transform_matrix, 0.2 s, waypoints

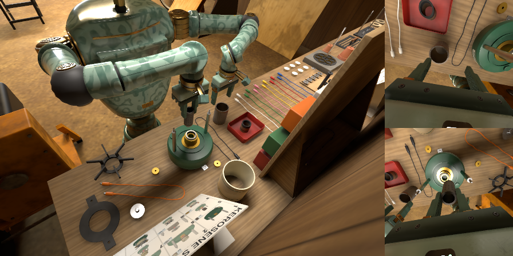R 423 33 260, -1 -1 -100, -1 -100 1, 32. L 373 252 177, 0 -1 -100, 0 -100 1, 82. Base. Camera 782 -257 746, -47 41 -78, 60 80 6
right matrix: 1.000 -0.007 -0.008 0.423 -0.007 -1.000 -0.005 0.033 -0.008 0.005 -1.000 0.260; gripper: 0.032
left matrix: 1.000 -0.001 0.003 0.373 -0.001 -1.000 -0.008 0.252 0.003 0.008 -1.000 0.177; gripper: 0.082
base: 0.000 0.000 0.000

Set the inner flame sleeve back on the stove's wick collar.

right matrix: 1.000 0.001 -0.003 0.425 0.001 -1.000 -0.001 0.050 -0.003 0.001 -1.000 0.197; gripper: 0.023
left matrix: 1.000 0.000 0.008 0.364 0.000 -1.000 -0.003 0.283 0.008 0.003 -1.000 0.125
